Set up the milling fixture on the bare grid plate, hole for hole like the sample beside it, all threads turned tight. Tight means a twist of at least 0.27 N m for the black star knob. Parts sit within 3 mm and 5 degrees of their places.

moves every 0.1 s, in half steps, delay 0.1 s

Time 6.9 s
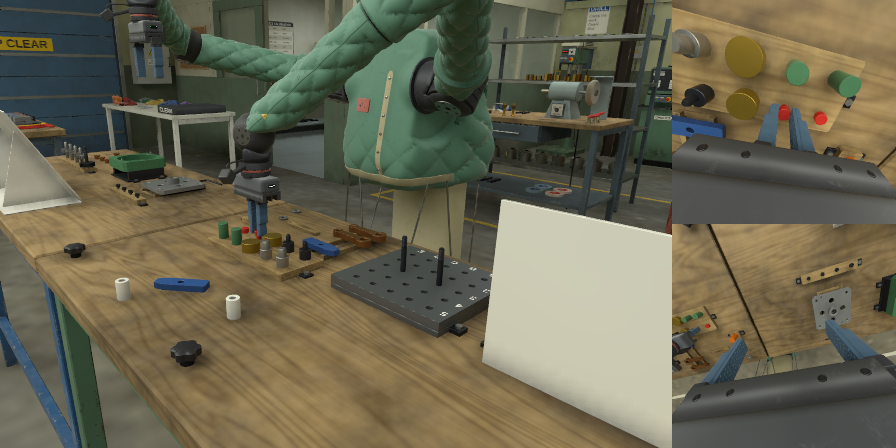C518 R379508579500600500436500577110e373483701 L456586507500600500432500573016e554454475

L560440469e581494485
L586460457
L606478446
L609490445
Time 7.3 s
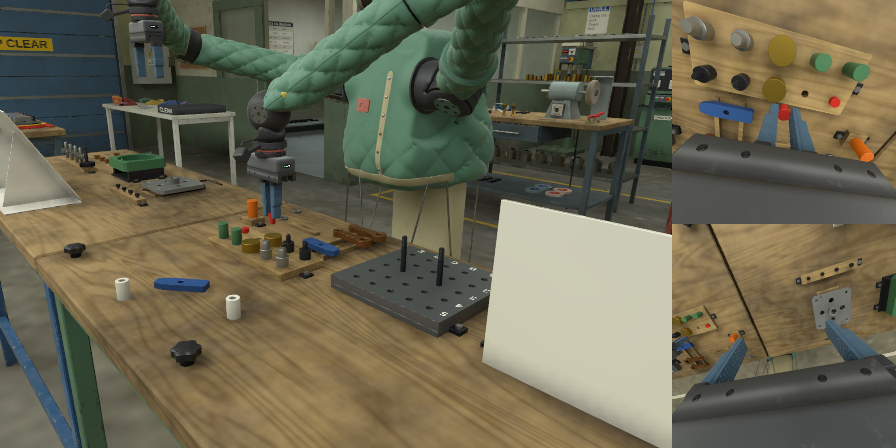C518 R379507579500600500436500577110e373483701 L469575500500600500432500573016e576452473

L610496445
L609498445
L609496445e622542492
L608496447
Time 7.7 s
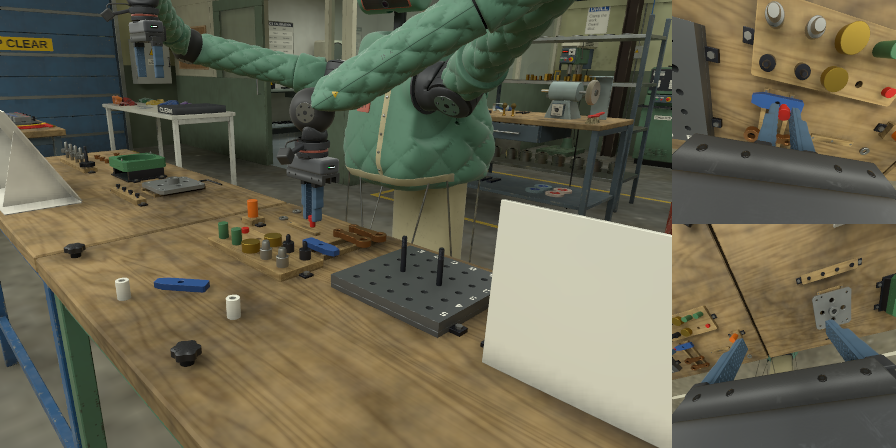C518 R379507578500600500436500577110e373483701 L491575489500600500432500574016e605458472

L608496447
L608498447
L609498445e628578517
L604502448e623594519
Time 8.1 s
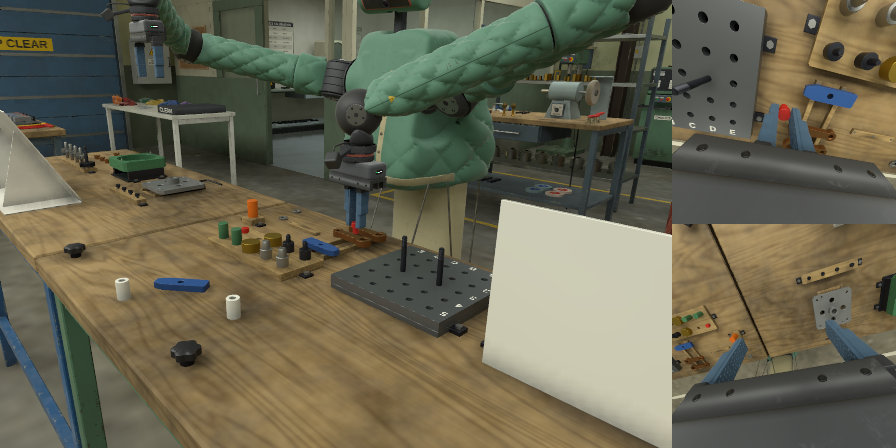C518 R379507578500600500436500577110e373483701 L513575479500600500432499574016e635473475

L580518460e583580515
L556534472e543556508
L529536485e511522499
L511528497e491498493
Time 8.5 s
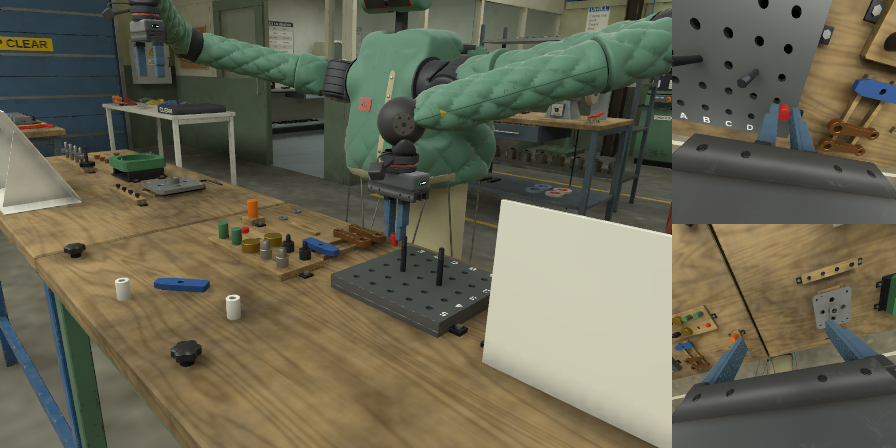C518 R379507578500600500436500577110e373483701 L528580472500600500432500574016e649489479

L503514503e481482493
hold
hold
hold
